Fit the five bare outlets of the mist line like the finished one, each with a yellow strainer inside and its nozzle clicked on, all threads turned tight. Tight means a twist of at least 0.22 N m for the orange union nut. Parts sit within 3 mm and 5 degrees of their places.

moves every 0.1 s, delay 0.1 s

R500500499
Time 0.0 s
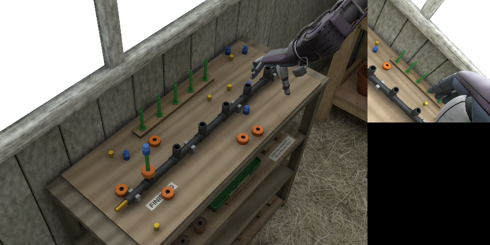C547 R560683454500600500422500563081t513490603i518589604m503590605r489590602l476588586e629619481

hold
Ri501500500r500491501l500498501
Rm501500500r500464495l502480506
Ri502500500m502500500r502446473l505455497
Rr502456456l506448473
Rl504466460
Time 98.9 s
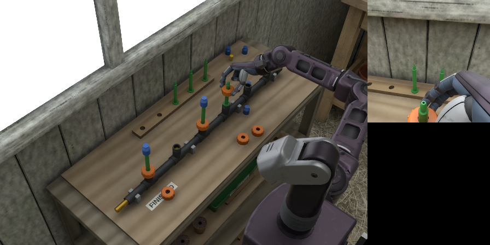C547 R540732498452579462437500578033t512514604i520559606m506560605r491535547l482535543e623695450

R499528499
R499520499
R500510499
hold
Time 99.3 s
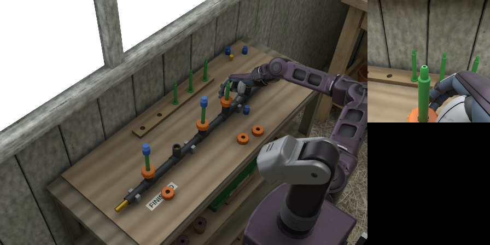C547 R540742498452579462437500578033t512514604i520559606m506560605r491535547l482535543e622696450

R500500499
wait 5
R500500500
hold
R500500499
Rt500514498i500493498m499494498r500501500
Rt500515498i500492498
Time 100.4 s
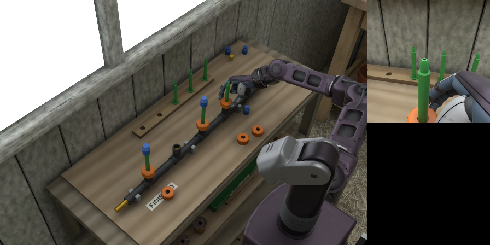C547 R540742498452579462437500578033t513514604i520559606m506560605r491536547l482535543e622696450

R499501497497500503500t500508499i500496499m499497499
R496503494493499508500t500499500i499500500m501500500r500499500
R496503487492500510500t500497500i499502500m501502500
R498502479t501495500i499504500m501503500
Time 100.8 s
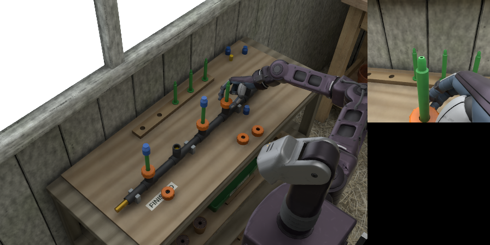C547 R539743496446573457437500578035t513514605i520560606m506563605r491535547l482535543e622697450

R504500481t500497500
R510499494t500499500
R514499505m499493499
R517499511m499489499
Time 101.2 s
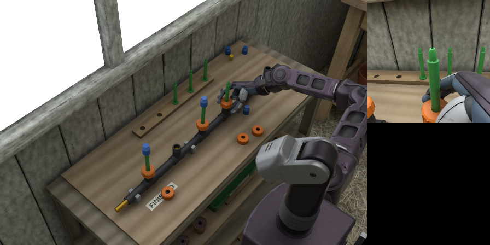C547 R540743494445571456437500578047t513511605i521568606m507573606r491535547l482535543e624697448

R521499511i498494500m498487498
R523499508i498491500m499486498
R511499511i498487499m499487497
R487499521i499486499m500493498
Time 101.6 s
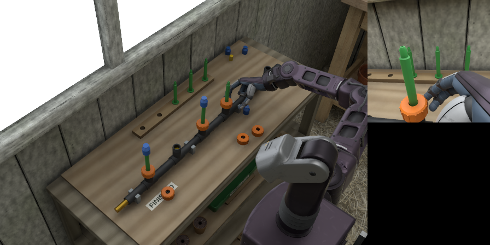C547 R548743499445571456438500578040t513511605i520567606m505561605r491535547l482535543e625697448

R472499521i499490499m500502501
R475500508t500501500i500503500m500507501r500500502l500500501
R484500492500500500500i501506500r500499503l500498505
R486499485t502505500i501507500m500504500
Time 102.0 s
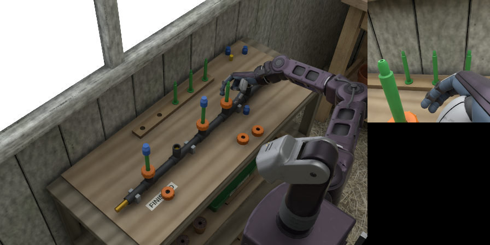C547 R540743503445571456437500578043t509508604i519563605m505564605r492535549l482534544e618698452

R482499485t504506500
R479500489t506509500r500500502
R487500485t507513500
R506500475t506515500
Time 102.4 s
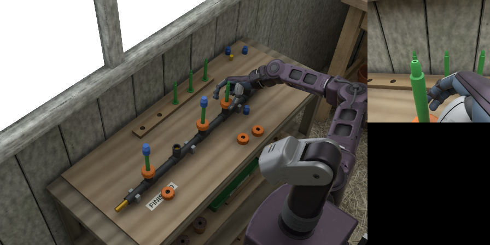C547 R535743498446571455437500577047t512506604i520566605m505566605r492534551l481533548e618698452

R519499476t504514500r500500501
R521500488t500503500
R516499503t498497500r500499501
R517500511t497495500m499491499r500500501
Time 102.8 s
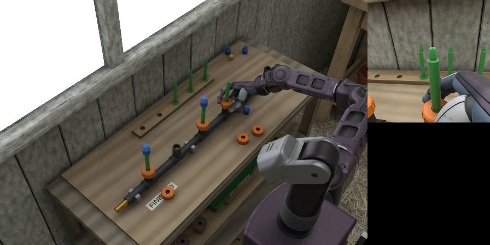C547 R540743494445571455437500577042t515517604i521569605m506574606r492534552l481533548e624697449

R521499512i499496500m499489498
R524499509m499488498
R511499512i498490500m499489498
R488499521i498488500m500496500
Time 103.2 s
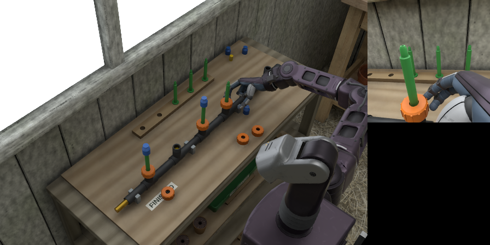C547 R548743499445571456437500578040t513513604i520569605m505563604r492534553l482533548e624697448

R473499521i499493500m500502501e470503519
R476500507i501500500m500504501r500500501l501500501e483500510
R485500492i501503500r500500502e497498503
R487500485m500502500
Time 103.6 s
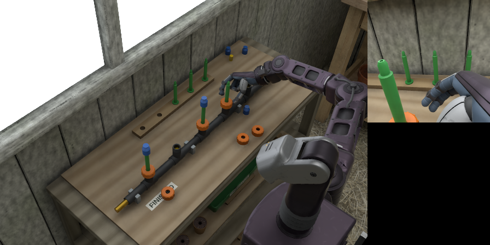C547 R540743503445571455437500578042t509509604i520564605m505565605r492534554l482533549e617698453

R482501485t505505501r500500501l500500501
R478501488t506508501
R487501484t507512501
R506500475t506516500
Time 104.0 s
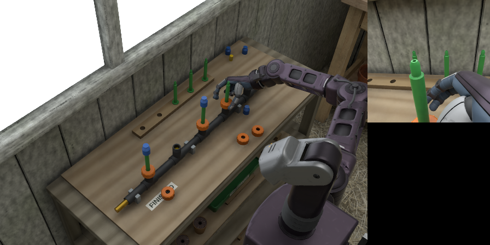C547 R534743498446571455437500577047t513506605i520565605m505566605r492534555l482533550e617697453

R520500476t504514500
R520500486t501506500
R516499502t498498500r500499500
R517500511t497495500m500491499
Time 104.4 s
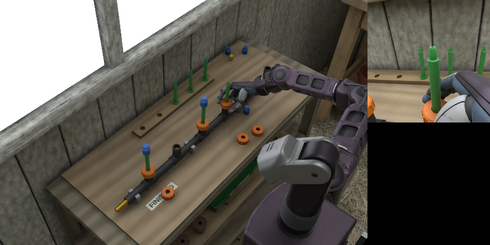C547 R540744493445571455437500577040t516518605i521569606m506574606r492534555l482533550e624697449

R522500512t497495500m499489499
R524499509i499494500m499488498
R516499507i498491500m499489498
R498499508i498489499m500496499
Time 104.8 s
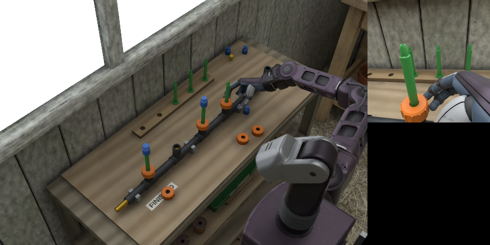C547 R548744499445571456437500578038t513513605i520567606m505561604r492534555l482533550e625697448

R487499509i499491499m500502501
Ri500497500m500504501
R496500502i501501501
Ri501503500m500502500
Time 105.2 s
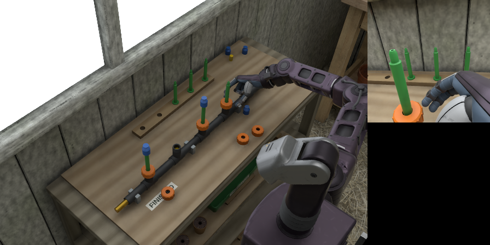C547 R544744501445571455437500578038t513513605i519563605m505565605r492534555l482533550e621697450

Ri500503500r500500501
R499499500i500502500
R493499506
R487499512
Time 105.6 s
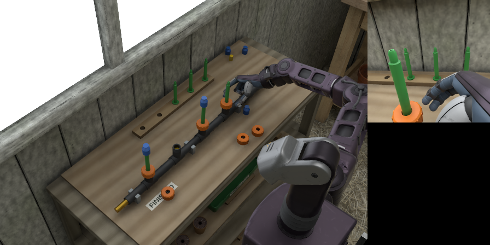C547 R544744502445571456437500578040t513513605i520565605m505566605r492533555l482533550e620698451

R485499505
R487500494
R487499486
R483500484t504504500
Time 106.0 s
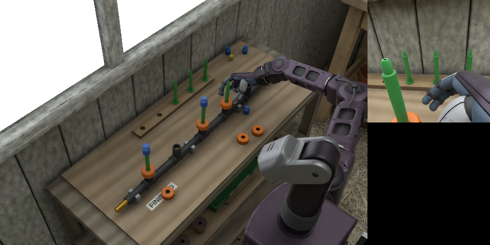C547 R540743502445571456437500578045t508508604i520566606m505566605r492533556l482533550e618698452

R479501486t506507500
R481501488t507511500
R497500481t506514500
R515499473t504515500
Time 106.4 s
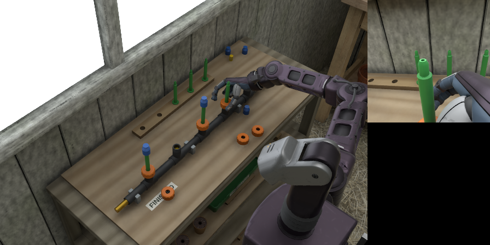C547 R535744497445571456437500578043t514510604i520566606m505566605r492534555l482533550e619698452

R521500480t501511500
R518500493t498500500
R515500507t497495500m500493499
R519501512m500490498
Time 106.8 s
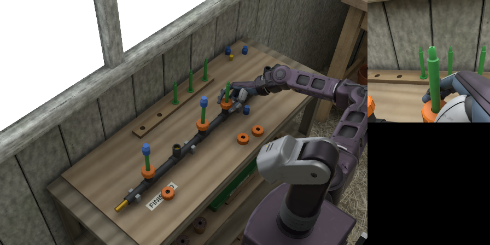C547 R540744494445571455437500577042t514517604i521569606m506574606r492534556l482533550e624697449

R523500511i499495499m499488498
R521500509i498492499m499488498
R501499515i498489499m499489498
R479499523i498489499m500499500e470501520
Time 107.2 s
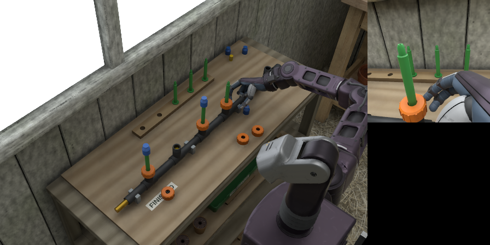C547 R547744500445571456437500578038t513514604i520566605m505562604r492534556l482533550e623697449

R473500515i500497500m500503501
R481500499i501502500m500505501
R487500487i501503501
R484501484
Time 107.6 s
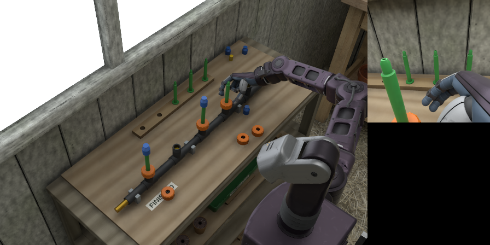C547 R540743502445571455437500578044t508508604i520564605m505565605r492534556l482533550e617697453

R480501486t505507501
R481501488t506511501
R497500480t506514501
R515500473t504516500
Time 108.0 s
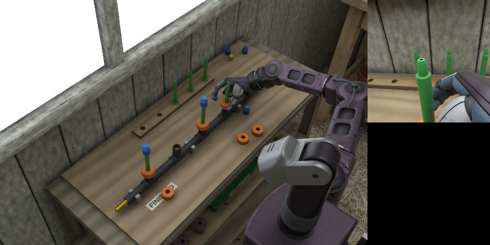C547 R535744497445571456437500578043t514510605i520565605m505566605r492534555l482533550e618697452

R522500479t502511499
R518500493t499501500
R515500506t498495500
R519501511m500489499
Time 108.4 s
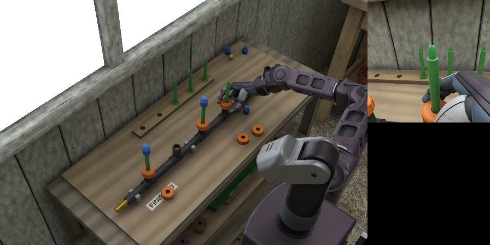C547 R540744494445571455437500577041t514517605i521569606m505574606r492534556l482533550e624697449

R524501511t498496500m500488499
R522500510t499498500i498493499m500487498
R501499516i498489499m500489498
R479499523i498489499m500498499
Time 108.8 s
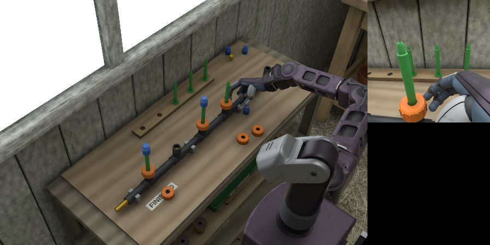C547 R547744500445571456437500578038t513513605i520567605m505561604r492534556l482533550e623697449

R473500515i500497500m500504501
R480501499i500501501
R487499487i501503501
R484500484t503505500
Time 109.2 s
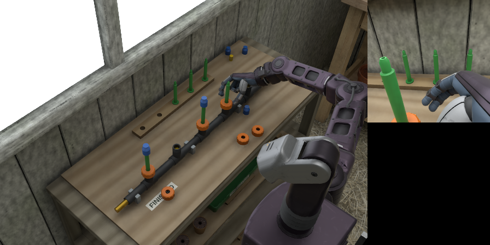C547 R540744503445571455437500578045t509507604i520565606m505565605r492534556l482533550e617697453

R480501486t505508500m500501500
R481502488t506512500
R497501480t505515500
R515500473t503515500
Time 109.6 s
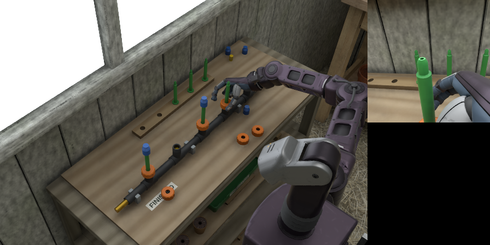C547 R535744497445571456437500578043t514511604i520565606m506566605r492534555l482533550e618697452

R521500478t501510500
R516499491t499501500
R513500504t498496500m499494499
R513500509t498494500m499490498
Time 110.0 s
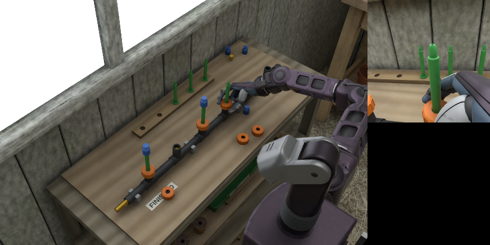C547 R540744493445571455437500577041t514517604i521568606m506574606r492534556l482533550e624697449

R507500511i499497499m499489498
R498499510i498495499m499487498
R495499507i498494499m499488498
Rm499491498
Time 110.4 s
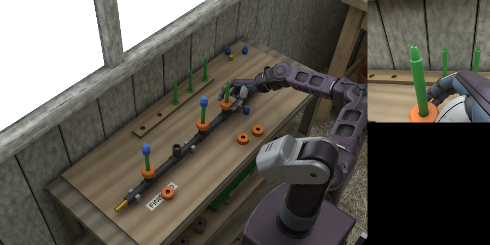C547 R540744498445571455437500578038t513513604i520565605m505564605r492534556l482533550e621697450

Ri500499500
Ri500501500m500497499
Rm500498499
Rt500505500i500496500m501500500
Rm501501501
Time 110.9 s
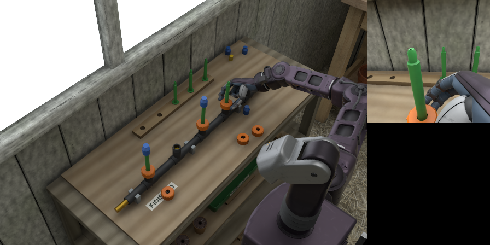C547 R540744498445571456437500578038t513513604i520565605m505562604r492534556l482533550e621697450

Rt500505500m501501501
Rt500505499i500499500m500498500
Rt501516497i499493499m500492498r500500498l500500499
Rt502526492i499487497m499486495l501500498
Rt503528491i499486497m499486495r500500497
Rt503529490i499485496m499485495l501501498
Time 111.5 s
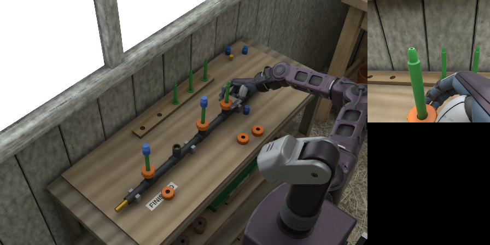C547 R540744498445571456437500578032t513518604i520562605m505562604r492534553l482533548e621697450

Rr500500498l501500498
Rr500500498
R500499498500504500500r500500498l500500498
R500499498500512500500
R501500497500518500500r500500498l500500498
R501500497500521500500
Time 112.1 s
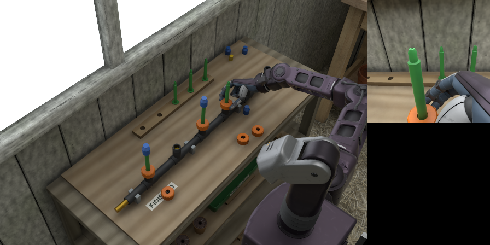C547 R540744498440571463447500585031t512518604i520562605m505562605r492533550l482533545e624697448

R501500497500521500500m500485495r500500498l500501498
R501500498500519500500
R500499498500515500500
Rt507527491i497484496m500484494r500501499l500501499
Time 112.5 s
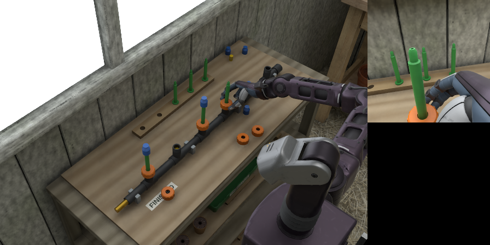C547 R541744497433571477468500595031t510519604i521562605m505562605r492533549l482534543e629696445

hold
hold
hold
Rt509527491r499501499
hold
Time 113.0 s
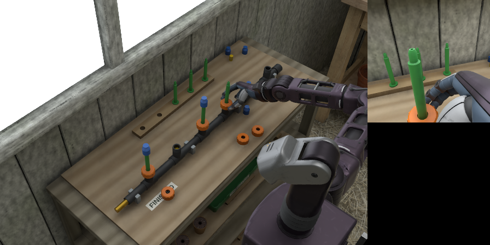C547 R541744497433571479471501596031t510519604i520562605m506563605r492534548l482535543e629696445

R499499501
hold
hold
R500500500501506501500
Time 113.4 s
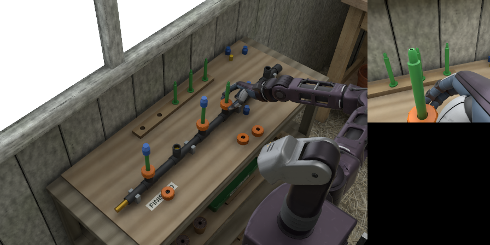C547 R541744497433571479471501596031t511518604i520562605m506562605r491535547l482535542e629696445

R500500499500512500500t510528491r500501500
R500500498500516500500
R500500498500517500500
R499500498501518500500
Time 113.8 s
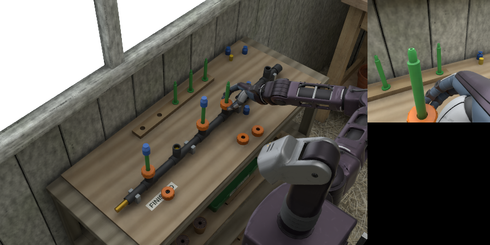C547 R541744497430571491487500599031t511518604i520562605m506562605r491536547l482535542e630696444

R499499499501518500500
R499499499500513501500
Rt512528490i497483495m498483493
hold
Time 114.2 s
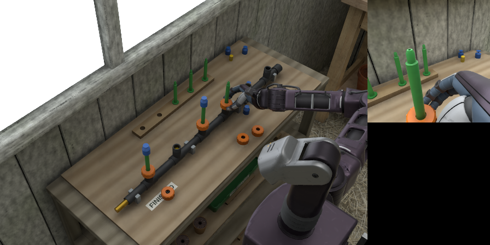C547 R542744497429571502504500600030t511518604i519562605m506560604r491536547l482535542e630696444

Rt512529490m499486494
hold
R496500500500503500500
R496500499500509500500
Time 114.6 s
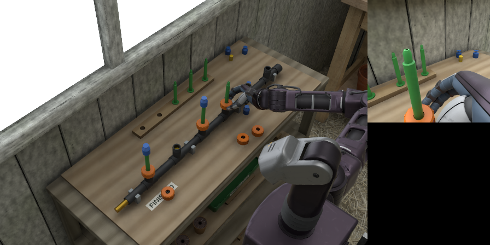C547 R542744497429571503505500600030t511518604i519561605m505560604r491536547l482535542e630696444

R496500499500511500500
hold
R495500500
R494500500500501500500t513529490m499488496
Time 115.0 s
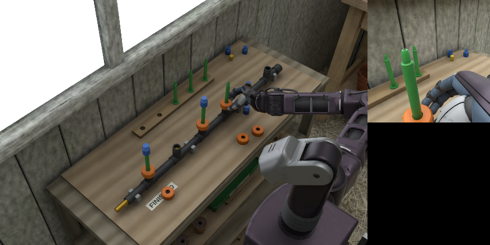C547 R542744497430571510514500599030t511518604i519561605m505559604r491536547l482535542e629696445

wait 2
Rt510522493i499488497m500492497
Rt504508499i500496499m500497499
Rt500499500i500501500m500501500
Rt500498500i500502500m500502500
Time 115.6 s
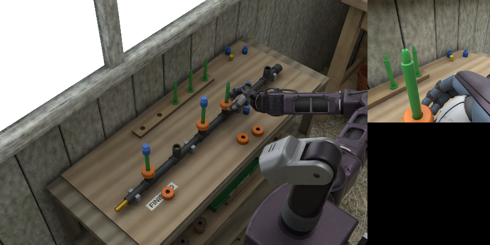C547 R542744497430571510514499599030t510517604i519562605m504559604r491536547l482535542e629696445

hold
hold
R500499500m501500500
R511493498t503505500i501499500m502500501r500498508l501498507
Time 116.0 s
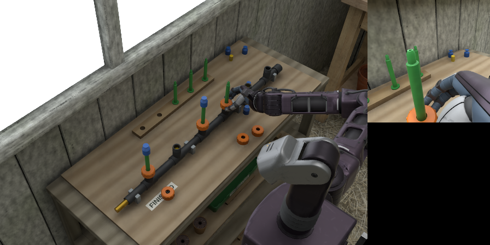C547 R541744497430571510514500599035t510515604i519564605m504561604r491536547l482535542e629697445

R521486498500499499500t503514498i500495499m501497500r500498506l501498506
R523476503499497495500t503521496i500491499m501493499r500500503l500499503
R517468509499494492500t501497501i500500501m500502501r500500503l500500503
R510462518499492489500r500500502l500500502
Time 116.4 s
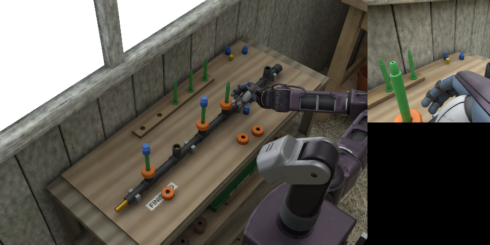C547 R548738498433573508512500599016t513529602i519558604m505557604r491534552l482533547e634695440

R505462525499491487500t499487502
R497469533499490485500r500500501
R488479539500489485500
R477493541501489484500
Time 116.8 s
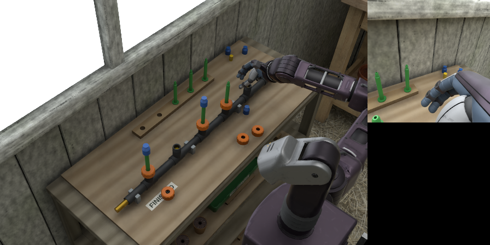C547 R550725508446584500500500600033t513516604i520562606m505562605r491534555l482533550e627694447

R469502540502490483500
R462510535502490482500
R458514529503490482500
R456515522504490482500
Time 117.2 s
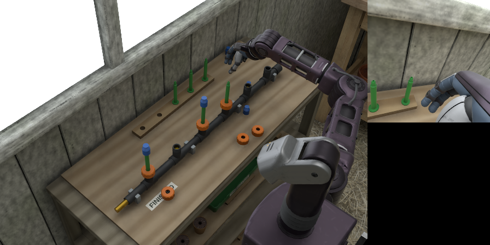C547 R538726523466594494485501599034t513516604i520562606m505563605r491534555l482533550e604694458

R454514517505491482500
R453513511506491482500
R453512506506491483500
R460508499505493487500
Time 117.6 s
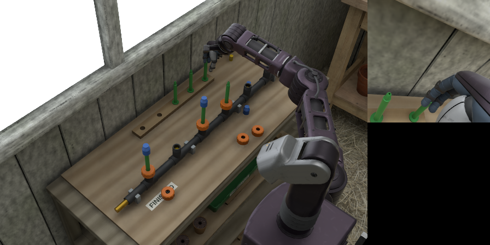C547 R521732530489599496473501596034t513516604i520562606m505563605r491534555l482533550e578694462

R469505494504496491500
R483502494
R493500496
hold
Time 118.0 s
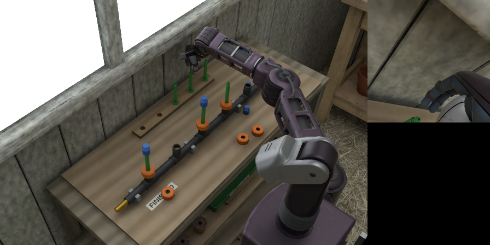C547 R511734529500600500468500595034t513516604i520562606m505563605r491534555l482533550e569694461

hold
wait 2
R501499497
hold
hold
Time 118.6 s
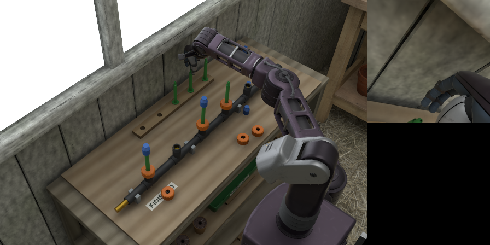C547 R511734529500600500468500595034t513516604i520562606m505563605r491534555l482533550e570694461

Re499489499
Re499489499
hold
R500502499500499500500t500512500i500486499m500488500
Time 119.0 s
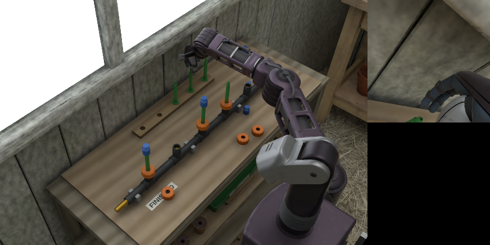C547 R511734529500600500468500595034t513516604i520562606m505563605r491534555l482533550e570691461

R500510499
R500516499t500512500i500492499m500488500
R500516499t500503500i500496500
R500511498t500503500m500497500
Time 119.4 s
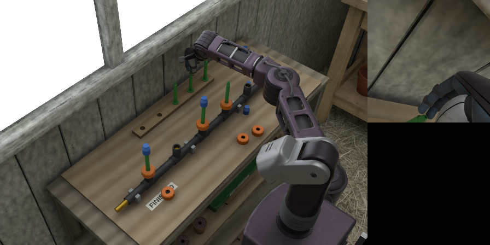C547 R511738529500600500467500594010t513528604i520550605m505550605r491534555l482533550e569694461

R500505498t500502499m500498499
Rt501507498i499496499m500496498r500500499l500500499
Rt501511496i499494497m500494497r500500497l501500498
hold
